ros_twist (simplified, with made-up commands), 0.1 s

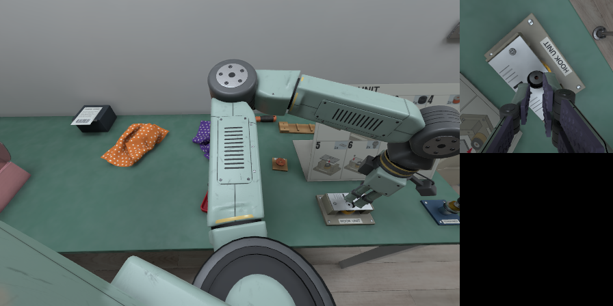R 568 -213 868, 1 0 -100, -96 26 -1, 14. Base. Head 22 50. Camera 228 29 1324, 60 24 -77, 37 -93 0

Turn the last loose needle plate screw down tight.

twist: {linear: {x: -0.010, y: 0.025, z: 0.001}, angular: {x: -0.02, y: 0.03, z: 1.76}}
gripper: {position: 0.014}
cmd_vel: {linear: {x: 0.000, y: 0.000}, angular: {z: 0.00}}
head: {pan: 0.00, tilt: 0.00}
